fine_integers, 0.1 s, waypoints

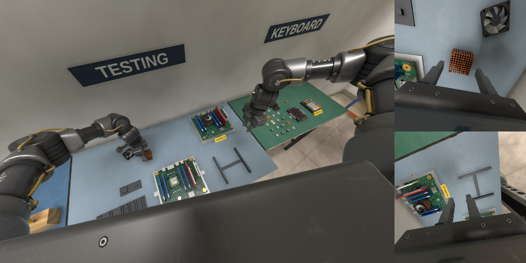R 442 -339 268, 0 0 -100, -99 -13 0, 28. L 508 236 72, 0 0 -100, 99 13 0, 74. Base. Camera 119 -14 813, 53 -11 -84, -20 -98 0
44174,-33864,26809,-23596,20735,59,2834,50808,23563,7171,-20714,-23619,25,7423,0,0,0

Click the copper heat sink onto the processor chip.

44157,-33838,26873,-23596,20734,56,2834,50790,23586,6751,-20690,-23640,12,7423,-28,0,14
